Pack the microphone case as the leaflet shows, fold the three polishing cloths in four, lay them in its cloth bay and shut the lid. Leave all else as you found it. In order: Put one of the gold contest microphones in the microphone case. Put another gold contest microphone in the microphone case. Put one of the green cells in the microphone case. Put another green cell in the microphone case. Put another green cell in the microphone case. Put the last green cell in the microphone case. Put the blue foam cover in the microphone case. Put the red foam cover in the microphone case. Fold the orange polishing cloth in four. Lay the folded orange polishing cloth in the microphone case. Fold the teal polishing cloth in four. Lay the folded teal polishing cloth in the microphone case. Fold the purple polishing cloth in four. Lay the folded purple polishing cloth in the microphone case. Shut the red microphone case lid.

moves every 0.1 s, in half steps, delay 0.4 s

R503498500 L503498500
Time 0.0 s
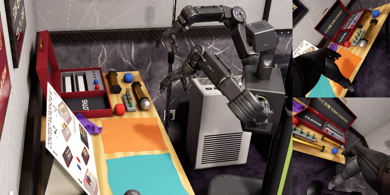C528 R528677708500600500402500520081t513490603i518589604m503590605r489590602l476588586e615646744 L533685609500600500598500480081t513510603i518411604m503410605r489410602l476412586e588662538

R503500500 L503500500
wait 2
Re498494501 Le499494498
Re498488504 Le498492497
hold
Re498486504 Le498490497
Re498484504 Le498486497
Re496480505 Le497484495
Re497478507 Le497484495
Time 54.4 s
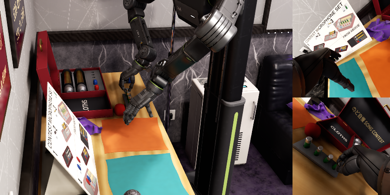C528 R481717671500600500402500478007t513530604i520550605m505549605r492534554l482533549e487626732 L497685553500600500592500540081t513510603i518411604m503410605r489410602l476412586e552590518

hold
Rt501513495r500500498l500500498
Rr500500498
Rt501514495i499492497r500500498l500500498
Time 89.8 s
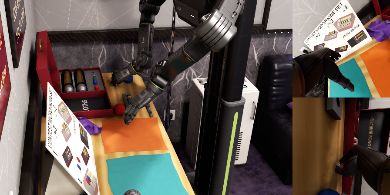C528 R464727704456574551425500434004t513526604i513548605m505537561r492533554l482533549e505632741 L497685553500600500592500540081t513510603i518411604m503410605r489410602l476412586e551590518

hold
Rm500500498r499501499l500501499
hold
hold
R500490500
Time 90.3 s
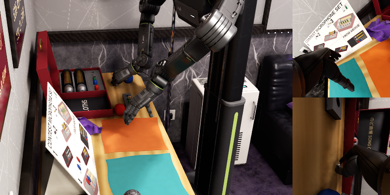C528 R464727704456574551425500434004t513526604i513549605m505537557r492533550l482533546e505632741 L497685553500600500592500540081t513510603i518411604m503410605r489410602l476412586e551590518

R498480501r500501499l500500499
R500472503
R500472503499502498500
R500474503490504493500
R498474504481506487500
R496476505473508480500
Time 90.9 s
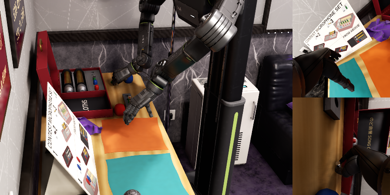C528 R464726704456574551425500434004t513526604i513549605m505537555r491534550l482534545e505631741 L497685553500600500592500540081t513510603i518411604m503410605r489410602l476412586e551590518

R496476505468510476500
R496478505465512476500
R496478505464512474500
R496478505464512474500
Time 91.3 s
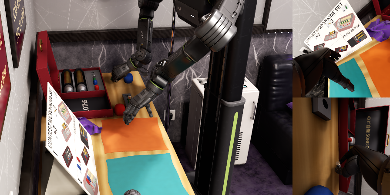C528 R464721704459578548424500436004t513526604i513549605m505537555r491535549l482534544e504626745 L497685553500600500592500540081t513510603i518411604m503410605r489410602l476412586e551590518

R496480505464512474500
R496484505464512474500
R497488507464512474500
R497492507464510477500
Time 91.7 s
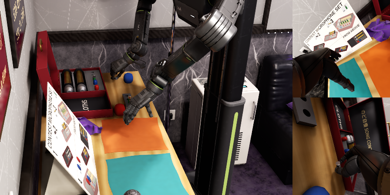C528 R463718705474591533419498441004t513526604i513549605m505537555r491535549l482534544e502618749 L497685553500600500592500540081t513510603i518411604m503410605r489410602l476412586e551590518

R497496507462508478500
R496498505460506479500
R500500503462506481500e517504507
R501500502468504483500
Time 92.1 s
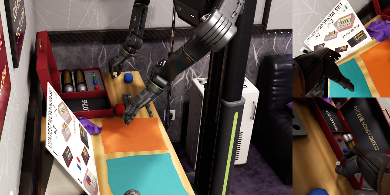C528 R463715705491599513415499448004t513526604i513549605m505537555r491535549l482534544e501610752 L497685553500600500592500540081t513510603i518411604m503410605r489410602l476412586e551590518

R502506499477504485500
R502514496484504484500e577560501
R502508506481504487500e615580499
R503500518471506486500
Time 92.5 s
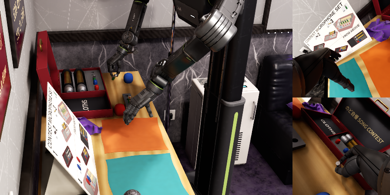C528 R462715705504599489413498451004t513526604i513549605m505537555r491535549l482534544e503609754 L497685553500600500592500540081t513510603i518411604m503410605r489410602l476412586e551590518

R500494520464508487500
R497500512460508485500i501493498m500500499
R496506505461508483500i501494498
R497508502462506481500i501493498
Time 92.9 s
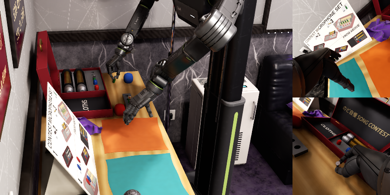C528 R463717704514596477412501453004t513526604i513549605m505537555r491535549l482534544e514617754 L497685553500600500592500540081t513510603i518411604m503410605r489410602l476412586e552590518

R497508502462506481500t501508498i501492497m500500499r500501499l500501499
R498508504462506481500t501510497i501490496
R500506503466506483500m500501499r500501498
R503504500477504489500m500501499
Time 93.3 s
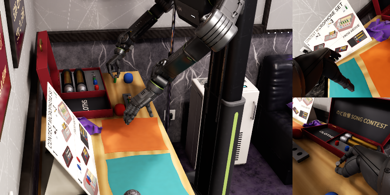C528 R463717706520587455410499457004t513526604i513549605m505537555r491535549l482534544e526630749 L497685553500600500592500540081t513510603i518411604m503410605r489410602l476412586e551590518

Rl500500499
Rt501506499i501495499
Rm500499500r500500501l501500500
Rm500499501l501500501
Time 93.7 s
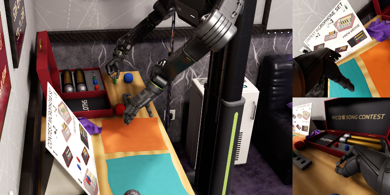C528 R462718706527571435408500461004t513526604i513548605m505537554r492536548l482535543e524637742 L497685553500600500592500540081t513510603i518411604m503410605r489410602l476412586e551590518

Ri501494498
R501502502
R501504502
R502506499
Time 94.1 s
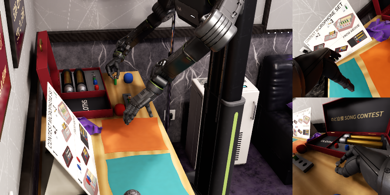C528 R463718705528567432408500462005t513526604i513549606m506538553r492536547l481535543e523638741 L497685553500600500592500540081t513510603i518411604m503410605r489410602l476412586e551590518

R502506499
hold
hold
hold
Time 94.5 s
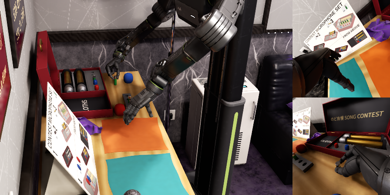C528 R462719706528567432408500462004t513526604i514549605m506537554r492536548l482535544e523639741 L497685553500600500592500540081t513510603i518411604m503410605r489410602l476412586e551590518

Rt501505498i501495498
Rt500502499i500498499
Rt500499500i500501500
Rt500499500i500501500
Rt500498500i500502500
Rt500498500i500502500
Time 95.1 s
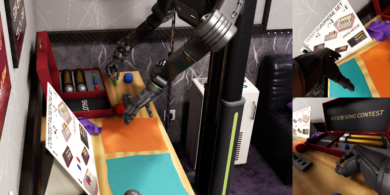C528 R462720706528568432408500462004t513526604i514549605m506537554r492536548l482535544e522639740 L497685553500600500592500540081t513510603i518411604m503410605r489410602l476412586e551590518

Rt500498500
Rt500499500i499503500m500499502r500500501l500499501
Ri499503500m500498504r500497503l500500503
Rt500499500i499504500m500500506r500498504l500499504
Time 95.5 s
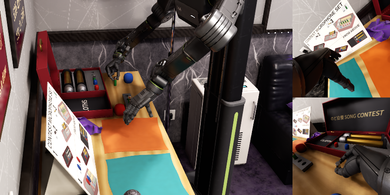C528 R462720706528568432408500462007t513525604i514551605m506537554r492536548l482535544e522639740 L497685553500600500592500540081t513510603i518411604m503410605r489410602l476412586e551590518

Ri500502500m500500505r500499502
Rt500496500i500505500m500501503r500500502
Rm500500502r500500502l500500501
Rl500500501
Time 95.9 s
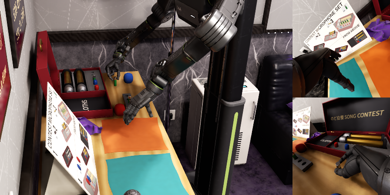C528 R462720706528568432408500462009t513523604i513554605m506536557r492534550l482534545e522639740 L497685553500600500592500540081t513510603i518411604m503410605r489410602l476412586e551590518

Rr500500502l500500501
Rt500496501i500503500r500500502
Rm500500501
Rt500497500l500500501
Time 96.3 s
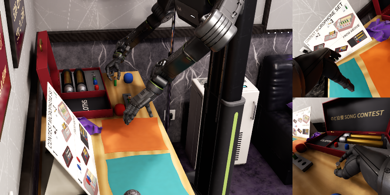C528 R462720706528568432408500462015t513520604i513559605m506536561r492534553l482534548e522639740 L497685553500600500592500540081t513510603i518411604m503410605r489410602l476412586e551590518

hold
Rl501499501
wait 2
R501488502
R501476502
R501470502504500502500
R503472500510502503500
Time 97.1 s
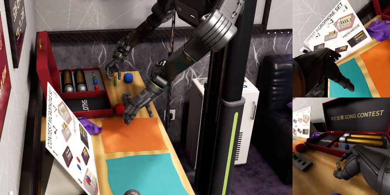C528 R462720706528568432408500462021t513516604i513562605m506536563r492534555l482533550e522639740 L497685553500600500592500540081t513510603i518411604m503410605r489410602l476412586e551590518

R504478499519504506500
R505482497530506511500
R507484495538508512500
R505486494539508514500
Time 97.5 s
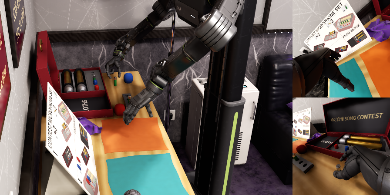C528 R462716706528569433408500462021t513516604i513562605m506536563r492534555l482533550e523637742 L497685553500600500592500540081t513510603i518411604m503410605r489410602l476412586e551590518

R505486494540508515500
R503488488540508515500
R504488482538508515500
R505488489538508515500
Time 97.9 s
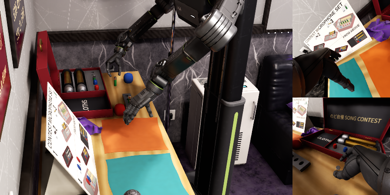C528 R463714706522581446406502466021t513516604i513562605m506536563r492534555l482533550e527629749 L497685553500600500592500540081t513510603i518411604m503410605r489410602l476412586e551590518

R504486502540510515500
R507488510545512515500
R510492507544510513500
R513494501543508511500
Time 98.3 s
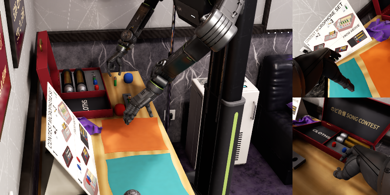C528 R463712703512593466405502470021t513516604i513562605m506536563r492534555l482533550e517616756 L497685553500600500592500540081t513510603i518411604m503410605r489410602l476412586e551590518

R509496499529504506500
R506498498515502504500
hold
hold
